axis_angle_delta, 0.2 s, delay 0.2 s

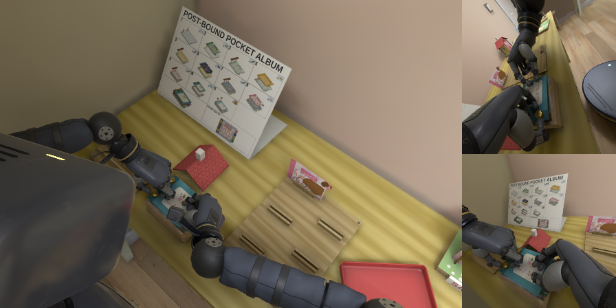R 406 102 89, 8 70 -71, 100 -9 1, 8, tips 15 35 124, 23 58 126, 6 58 125, -10 40 66, -21 39 60. L 415 196 68, -1 1 -100, -12 99 1, 11, tips 18 -28 106, 18 -66 108, 7 -44 70, -9 -40 61, -22 -40 55. Base. Camera 61 -177 896, 54 26 -80, 45 -89 2

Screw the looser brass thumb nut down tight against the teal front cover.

right position: 0.0 0.0 -0.4; rotation: -0.15 0.94 -0.30 0.6; gripper: 1.0; thumb: 0.0 0.0 0.0; index: 0.0 0.0 -0.1; middle: -0.1 0.3 0.2; ring: 0.0 0.0 0.0; little: 0.0 0.0 0.0
left position: 0.0 0.1 0.0; rotation: 0.00 0.00 1.00 43.0; thumb: 0.0 0.0 0.0; index: 0.0 0.1 0.0; middle: 0.0 0.0 0.4; ring: -0.1 -0.1 0.4; little: 0.0 0.0 0.2
base: 0.0 0.0 0.0
